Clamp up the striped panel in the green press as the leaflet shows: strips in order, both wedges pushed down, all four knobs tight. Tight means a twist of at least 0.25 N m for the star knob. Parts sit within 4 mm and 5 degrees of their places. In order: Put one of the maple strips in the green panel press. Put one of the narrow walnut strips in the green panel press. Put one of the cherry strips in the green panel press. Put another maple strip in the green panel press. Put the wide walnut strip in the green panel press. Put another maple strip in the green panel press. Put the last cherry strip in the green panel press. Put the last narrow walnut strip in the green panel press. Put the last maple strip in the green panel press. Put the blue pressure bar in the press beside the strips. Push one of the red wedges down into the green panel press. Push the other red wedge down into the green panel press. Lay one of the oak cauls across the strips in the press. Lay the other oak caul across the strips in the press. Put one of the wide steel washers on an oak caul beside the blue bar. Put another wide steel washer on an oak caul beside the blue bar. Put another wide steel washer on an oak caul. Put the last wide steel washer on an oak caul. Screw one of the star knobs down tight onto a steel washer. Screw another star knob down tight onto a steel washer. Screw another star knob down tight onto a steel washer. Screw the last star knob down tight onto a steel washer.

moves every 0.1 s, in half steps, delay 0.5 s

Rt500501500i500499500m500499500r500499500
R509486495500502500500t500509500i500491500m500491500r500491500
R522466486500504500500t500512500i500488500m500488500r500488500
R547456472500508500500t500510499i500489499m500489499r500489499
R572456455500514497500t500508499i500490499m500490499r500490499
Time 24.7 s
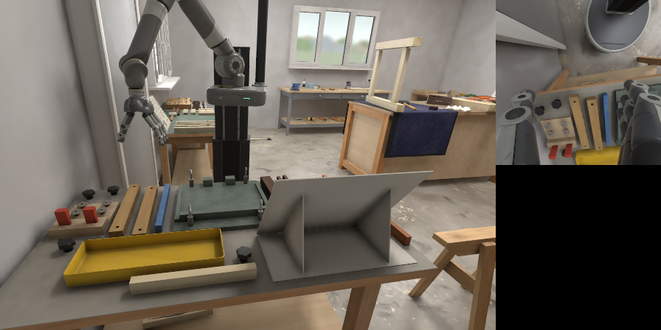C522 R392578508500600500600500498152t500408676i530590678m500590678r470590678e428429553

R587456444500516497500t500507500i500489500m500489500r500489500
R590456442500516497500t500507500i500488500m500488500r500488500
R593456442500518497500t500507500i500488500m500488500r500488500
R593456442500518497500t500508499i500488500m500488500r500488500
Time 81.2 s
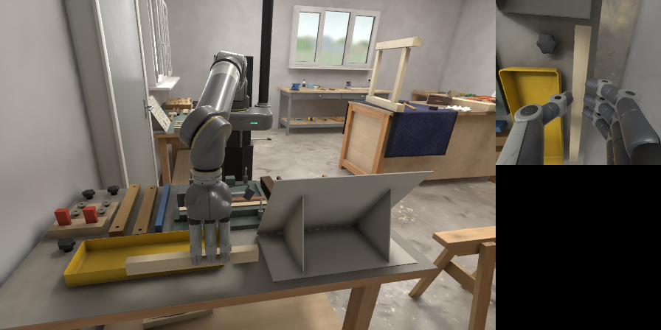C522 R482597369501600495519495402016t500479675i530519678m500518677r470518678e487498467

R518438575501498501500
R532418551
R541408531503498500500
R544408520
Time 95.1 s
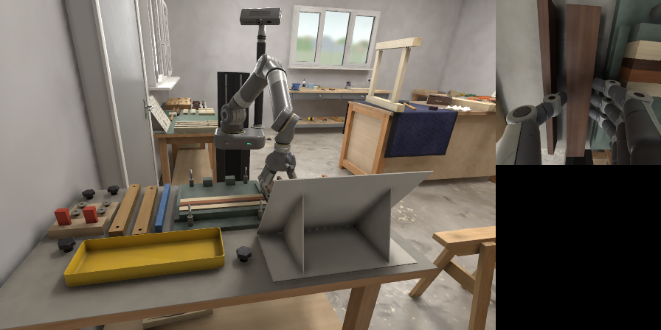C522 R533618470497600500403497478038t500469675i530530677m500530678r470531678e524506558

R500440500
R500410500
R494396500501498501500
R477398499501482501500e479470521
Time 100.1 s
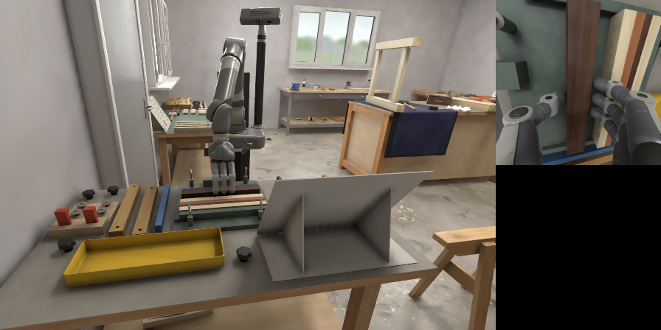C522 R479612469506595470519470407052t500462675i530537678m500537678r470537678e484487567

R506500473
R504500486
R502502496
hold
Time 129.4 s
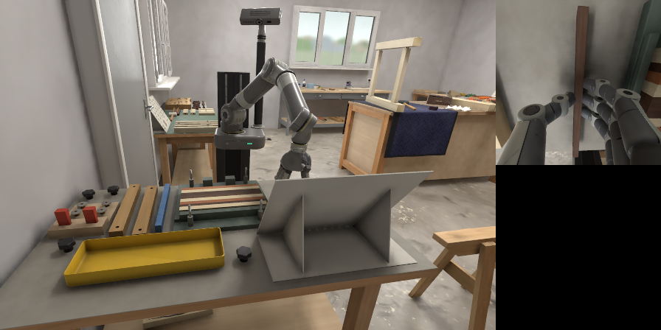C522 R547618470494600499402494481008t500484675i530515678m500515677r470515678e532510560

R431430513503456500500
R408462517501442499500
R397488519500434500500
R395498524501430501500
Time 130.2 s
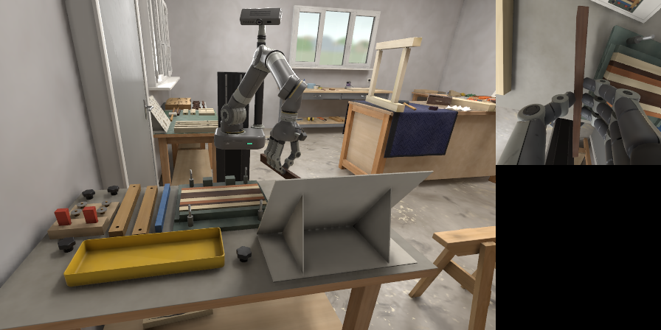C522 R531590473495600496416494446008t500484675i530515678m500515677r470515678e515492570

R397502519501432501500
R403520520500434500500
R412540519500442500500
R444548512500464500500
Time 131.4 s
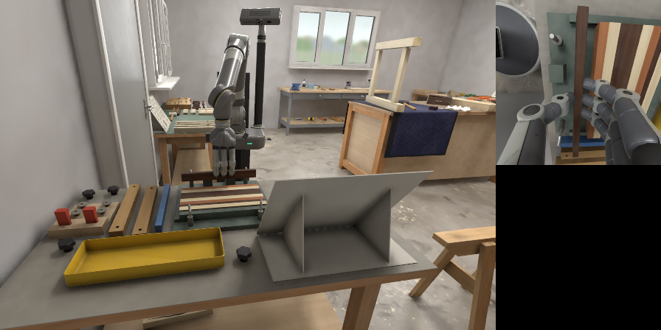C522 R479603484502600494518494402008t500484675i530515678m500515677r470515678e489484573

R497518500496498504500
R499536499494498508500
R500536500495500507500
R500526500498500504500
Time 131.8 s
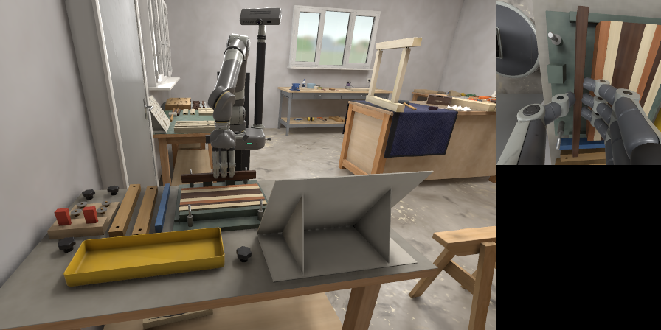C522 R479603484502600494518494402008t500484675i530515678m500515677r470515678e489485572

R503514500
R507508502
R504510502502500496500
R499514501502500490500e495506488
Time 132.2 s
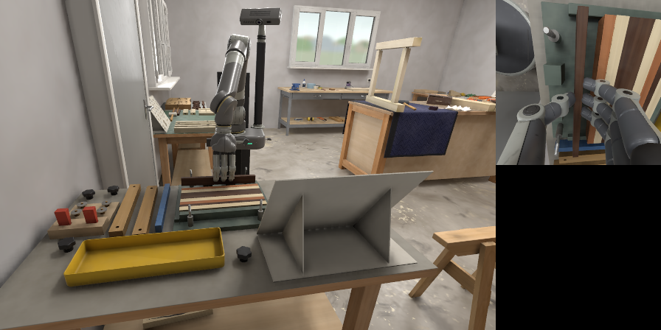C522 R479610483498600491519492402008t500484675i530515678m500515677r470515678e491485571

hold
R499502501
hold
Rt500522490i500486494m500488496r500486494
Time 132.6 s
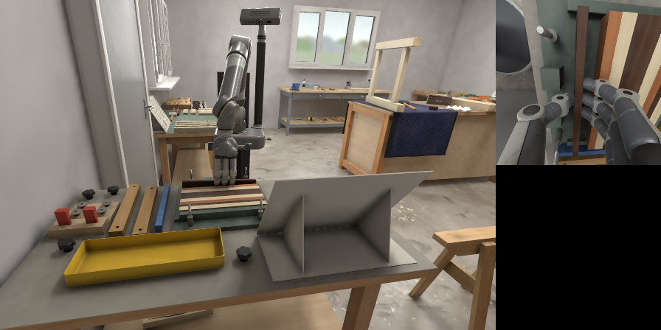C522 R480613483500600492519492402008t500484675i530515678m500515677r470515678e491486569

Rt500517493i500489496m500491497r500489496
R499500501499500499500t500506498i500496499m500497499r500496499
R498500504496500498500t500499500i500501500m500501500r500501500
R494500505487500498500t500498500i500502500m500502500r500502500
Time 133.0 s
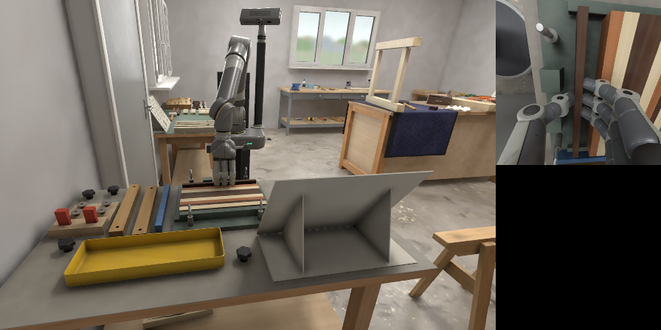C522 R479614484502600492519492402008t500484675i530515678m500515677r470515678e491487568

R493500507478500496500t500497500i500503500m500503500r500503500
R490500509473500494500t500496500i500504500m500504500r500504500
R487500509471500494500t500487500i500513500m500512500r500513500
R491500508468500494500t500485500i500515500m500514500r500515500
R490498509471500494500
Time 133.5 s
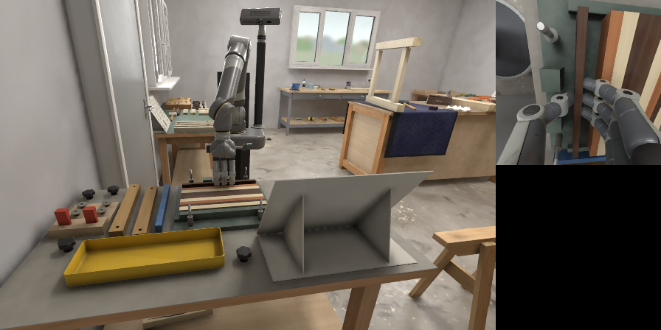C522 R479614484503599487519487403012t500482675i530517678m500517678r470517678e489485571

R491498508475500496500t500493500m500506500
R493500504480498496500
R493500501485498498500e472496511
R498498486490500498500
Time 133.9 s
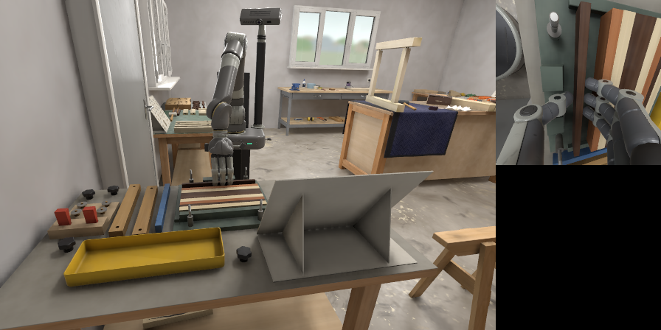C522 R477614485507595469518468407027t500474675i530525678m500525678r470525678e483481580

R505500469494500500500
R508500455
R508500455
R509500459t500499501
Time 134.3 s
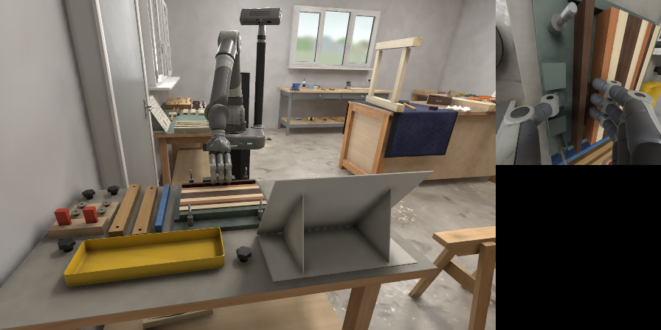C522 R475614486510588453517452414045t500465675i530533678m500533678r470534678e476479584

R506500471
R504498483
hold
hold
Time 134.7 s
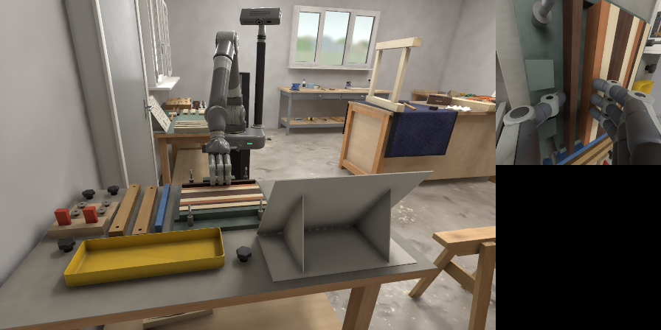C522 R476613479510586450517449416045t500465675i530533678m500533678r470534678e477481579

hold
R503492500507500499500i500495500m500496500r500495500
R501482501515500502500
R501474501520500504500i500495500m500496500r500495500
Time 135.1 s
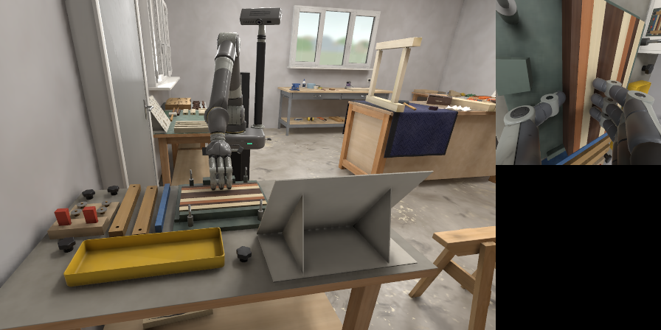C522 R477613474510586450517449416046t500464676i530533678m500533678r470534678e478482576

R506470500528502504500i500496500m500496500r500495500
R507466496536504508500t500503499i500499500m500500501r500499500e537512478
R513464494538506509500t500511498i500496499m500497500r500496499e523516472
R541470495532520506500t500505500i500499500r500499500e526518472
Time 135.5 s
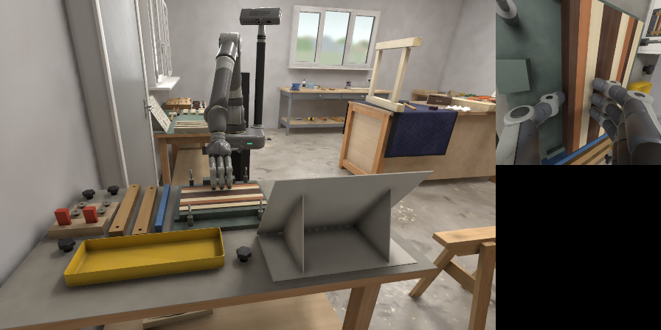C522 R478611474510589454518453413044t500464676i530530678m500530678r470530678e482482576

R581480495524534503500t500504500i500499500
R611492492515542502500t500503500i500498500m500497500r500498500
R619502493507546502500t500512496i500493498m500493498r500493498
R619504493503546500500t500501500i500499500m500499500r500499500
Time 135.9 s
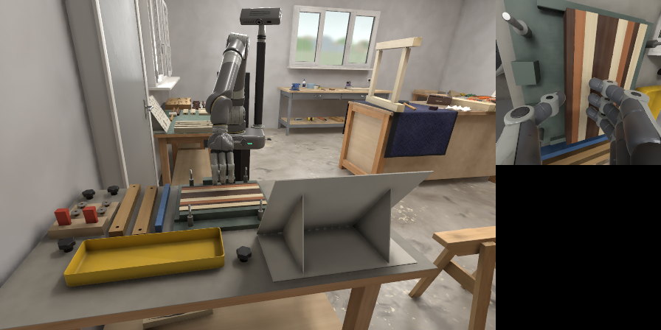C522 R480604474505597477517476404038t500467675i530527678m500528678r470527678e489484573

R619504493501546499500i500502501m500502501r500502501
R618504494501546499500t500496502i500504501
R618504494501546499500
R617504493501546499500m500501500r500501500
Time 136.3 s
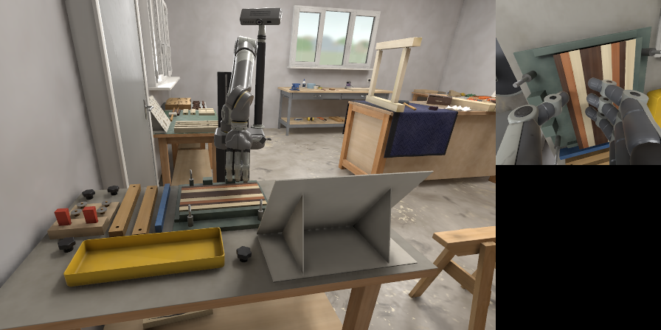C522 R505602473498599489482489402023t500476674i530522677m500522677r470522677e501488569

R617504493503546497500
R617504493501546499500
R618504494500544497500
R618504494500544497500
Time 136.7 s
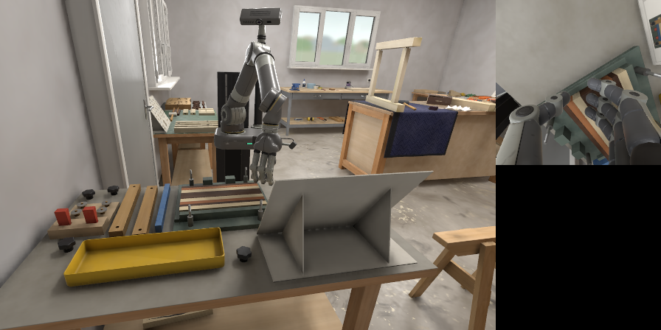C522 R531603471495600492449490415029t500472676i530525678m500525678r470525678e516495567

R617504493500546497500
R617506493500546497500
R615506494502544496500
R594504494500536497500
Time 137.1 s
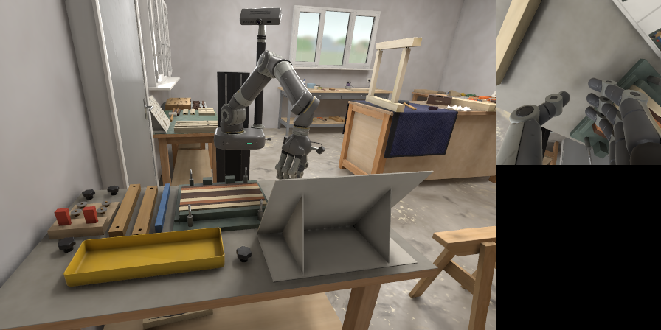C522 R555604470494600495425492435030t500472676i530526678m500525678r470525678e530505564

R565502495500526497500
R537500497499516496500
R519500497499508496500
R510500499
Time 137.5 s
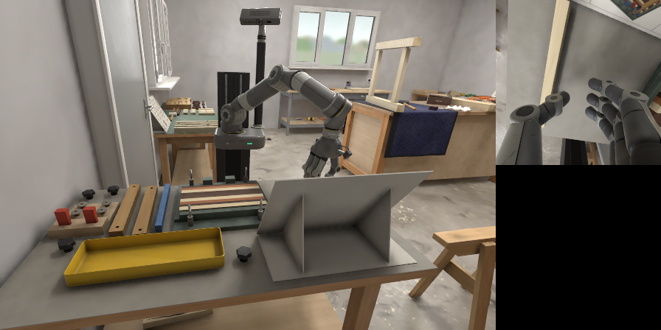C522 R581604469494600498406493465030t500472676i530526678m500525678r470525678e542522558

R504500499500502500500
hold
hold
hold
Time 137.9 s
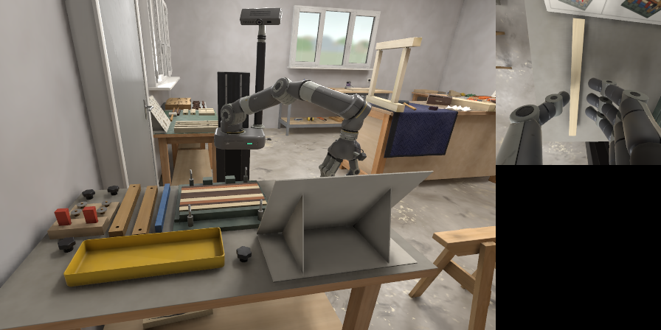C522 R591605469495600499402495479030t500472676i530526678m500525678r470525678e545531555

hold
R499520499
R499540499500498500500
R500548500
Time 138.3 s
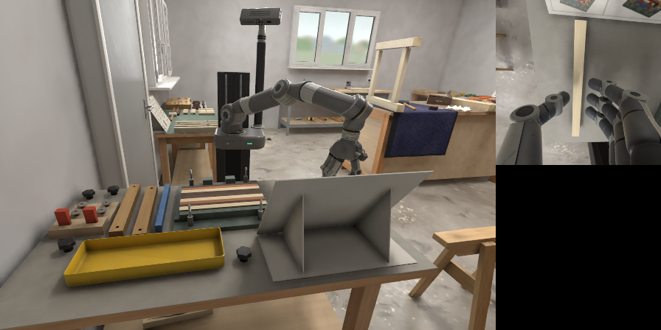C522 R592605469495600499402495480030t500472676i530526678m500525678r470525678e545532554

R500542500
R500532500
R500524500
R500514500
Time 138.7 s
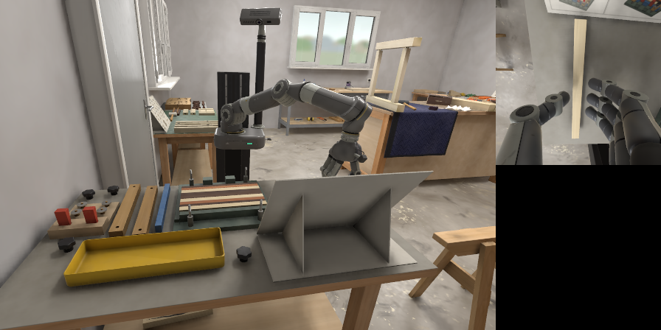C522 R592610468495600499402495479030t500472676i530526678m500525678r470525678e546533554

hold
hold
hold
Rt500504500i500495500m500495500r500495500
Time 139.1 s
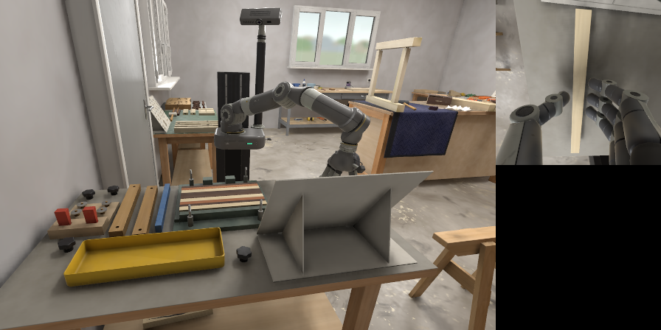C522 R592617468495600499402494479030t500472676i530526678m500525678r470525678e547535554

hold
Rt500504500i500495500m500495500r500495500
Rt500504500i500495500m500495500r500495500
Rt500504500i500495500
Rt500500501i500499500m500499500r500499500
Rt500509497i500496498m500495498r500495498
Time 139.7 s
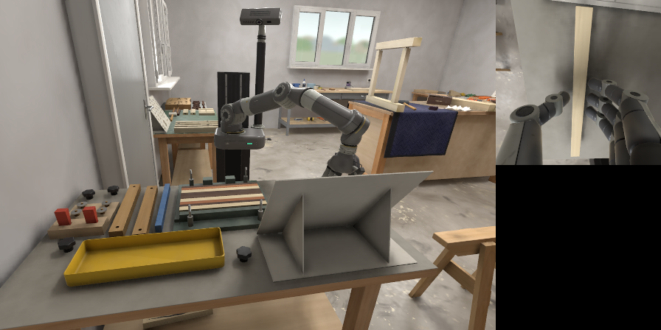C522 R592618468495600499402495479024t500475676i530522678m500522678r470522678e547536554

Rt500519492i500491496m500490496r500490496
Rt500523489i500489495m500488495r500488495
Rt500521491i500490496m500489496r500489496
Rt500521491i500489496m500488496r500488496
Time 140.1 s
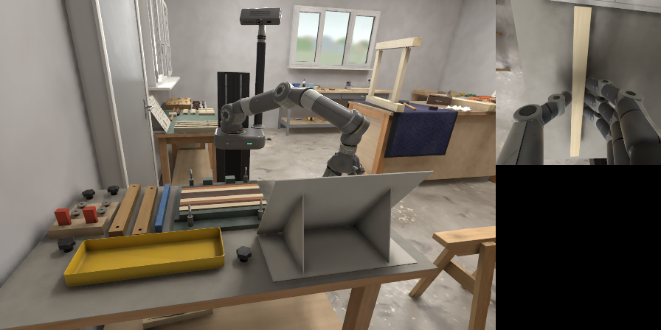C522 R592618468495600499402495479019t500477676i530519678m500519679r470519679e547536554

Rt500523490i500488496m500487495r500487495
hold
hold
R499498501
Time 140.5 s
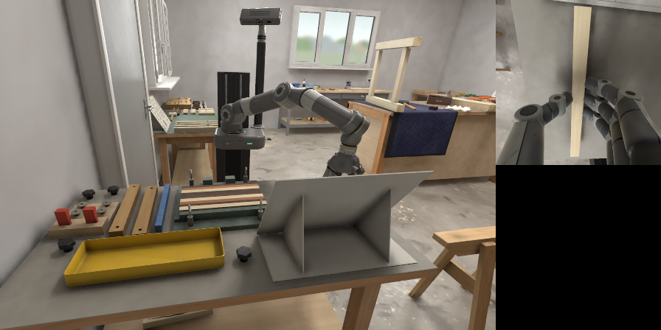C522 R592618468495600499402495479016t500479675i530518677m500518678r470518678e547536554

hold
R500496500
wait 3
R499470501t500524489i500487495m500486495r500486495
R499436501
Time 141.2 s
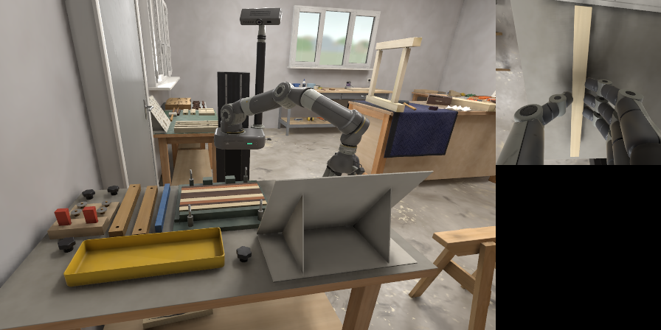C522 R592618469495600499402495479016t500479675i530518677m500518678r470518678e547535554

R497404500
R489394502501498499500
R462412512501488499500
R436434522500476500500e482414546
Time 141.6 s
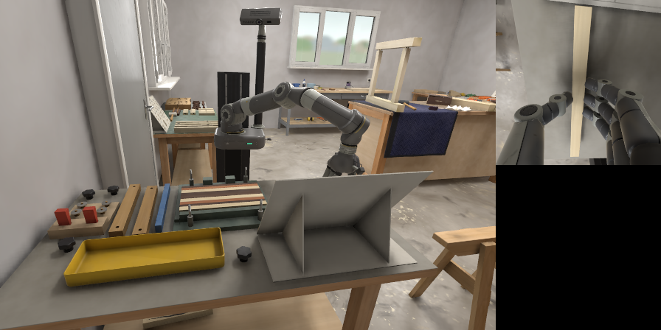C522 R592616468495600499402495479016t500479675i530518677m500518678r470518678e546535554

R419460529501470501500
R410486532501468501500
R401498530501466501500
R392498532501462501500
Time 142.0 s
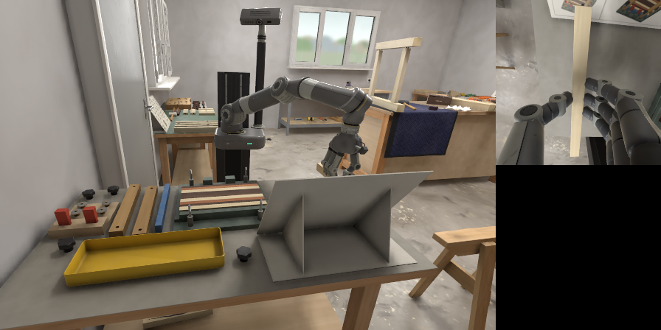C522 R588595469496600499403495475016t500479675i530518677m500518678r470518678e542525556

R388498530499458501500
R385498527499456501500
R383496521501454501500
R383498516501454501500
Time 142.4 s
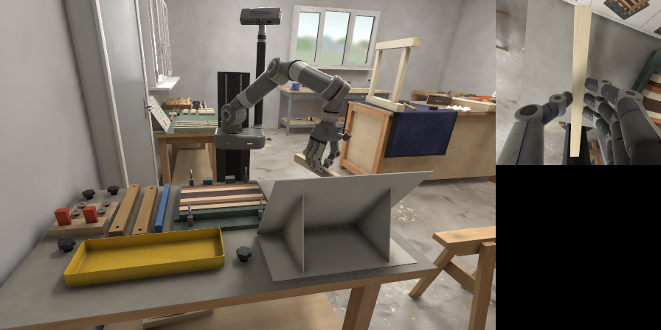C522 R568590476496600498412496452016t500479675i530518677m500518678r470518678e534505568

R383500513501454501500
R385498512501452501500
R383498510501452501500
R380498510501452501500
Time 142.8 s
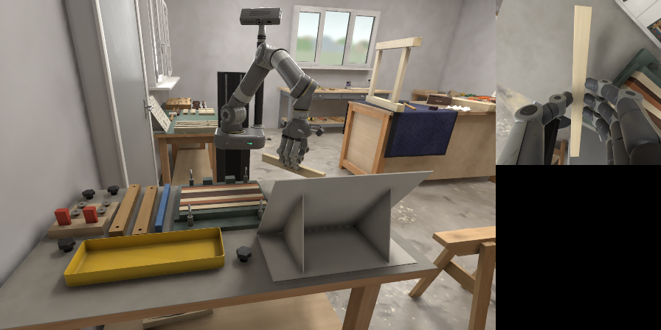C522 R543590482498600495434495425016t500479675i530518677m500518678r470518678e519491575

R383498510501452501500
R383498510500452500500
R386508510500454500500
R393526509501458501500
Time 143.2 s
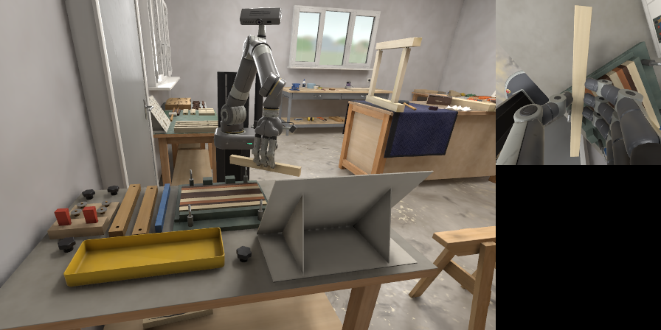C522 R516590484499600495466495406016t500479675i530518677m500518678r470518678e505484579

R417542506501466501500
R456550504501482501500
R487542503499494501500e508510482
R499526501499498501500
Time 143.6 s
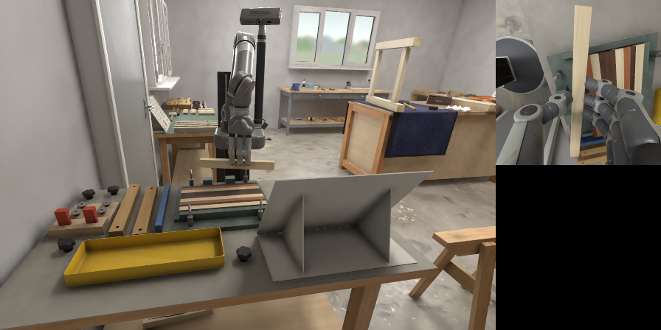C522 R487592487501600495507495400016t500479675i530518677m500518678r470518678e494481580

R499512501
R497504500
hold
hold
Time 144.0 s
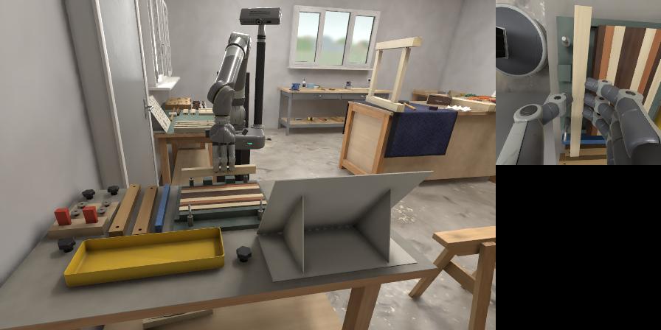C522 R478601487502600495519495402016t500479675i530518677m500518678r470518678e491483575

hold
hold
R499520499498500504500
R499538499498500510500
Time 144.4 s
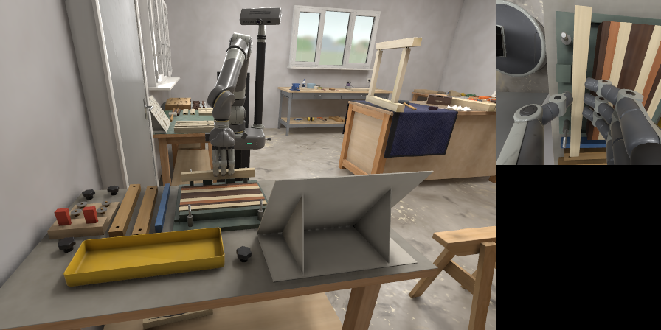C522 R478603487502600495520495402016t500479675i530518677m500518678r470518678e492484575

R500538500500500508500
R501526501498500504500
R504514502
R507508502
R504510502502500496500
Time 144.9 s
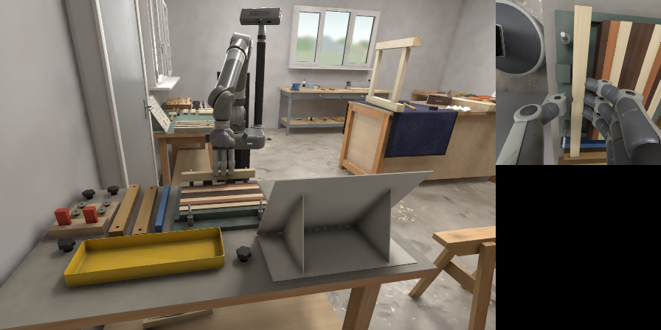C522 R478606487499600495520495402016t500479675i530518677m500518678r470518678e493485573

R499514501502500490500
hold
hold
hold
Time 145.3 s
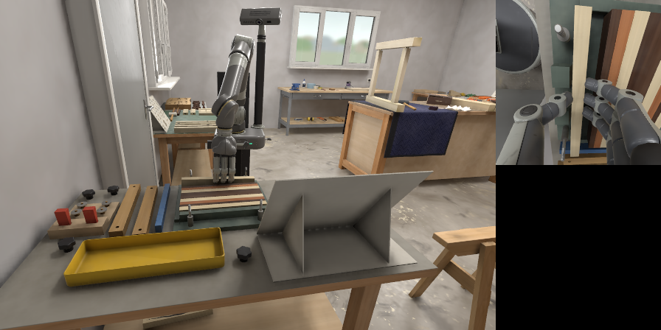C522 R479612487496600494520495402016t500479675i530518677m500518678r470518678e495486571

R500500500
hold
hold
R499500501t500513495i500493498m500493498r500493498
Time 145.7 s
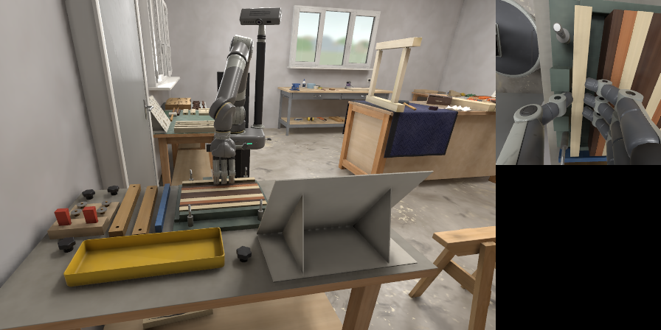C522 R479613487501600495520495402016t500479675i530518677m500518678r470518678e493486570

R497500503499500499500t500501500i500499500m500499500r500499500
R494498505490500498500t500498500i500501500m500501500r500501500
R490498509483500496500t500497500i500503500m500503500r500503500
R487498512478500496500t500497500i500504500m500504500r500504500
R487498509473500494500t500492500i500508500m500509500r500509500
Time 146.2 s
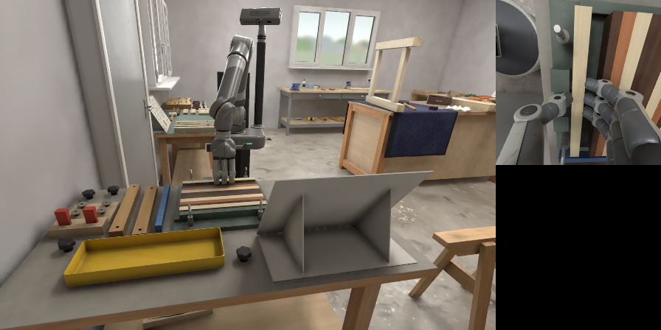C522 R479614487501600495520495402016t500479675i530518677m500518678r470518678e493486570

R488496511473500494500t500487500i500513500m500514500r500514500
R487496509473500494500i500511500
R490496504478500496500t500493500i500507500
R493498495485500498500
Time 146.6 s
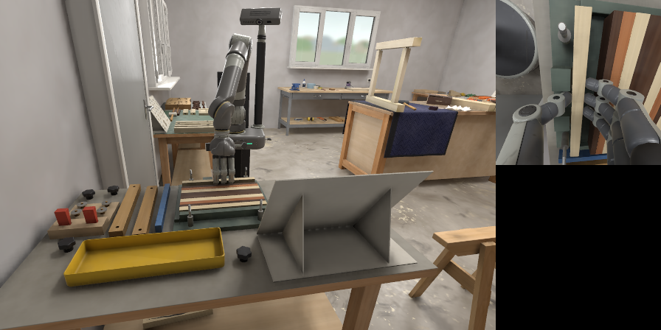C522 R477613489503599483519483403023t500475675i530522678m500522678r470521678e490483576

R503500479
R506500465
R508500458
R508500458
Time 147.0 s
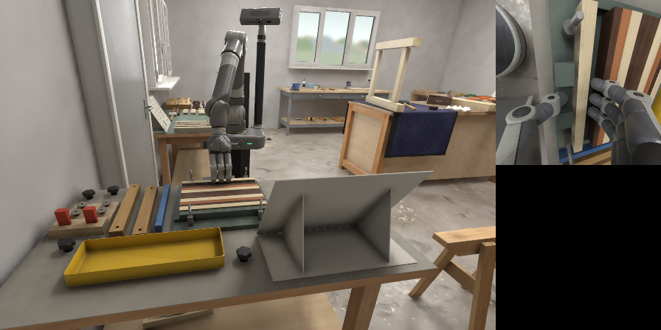C522 R474612490507593465518464409048t500464676i530534678m500535678r470535678e484479584

R506498465
R504500475
R502500487
hold
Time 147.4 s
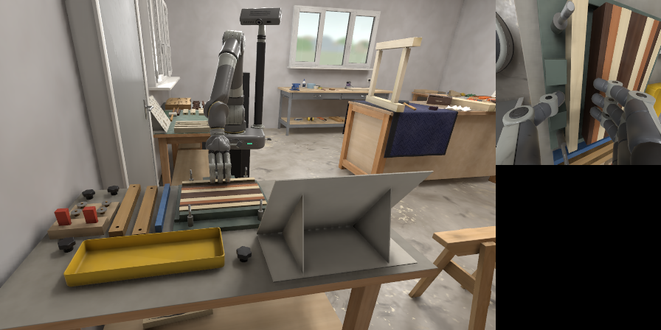C522 R475612483507592462518462409050t500463676i530535678m500535678r470535678e484481580

hold
hold
R501488501507500502500t500500501i500492500m500491500r500491500
R500476503518500502500t500500501i500488500m500487500r500488500
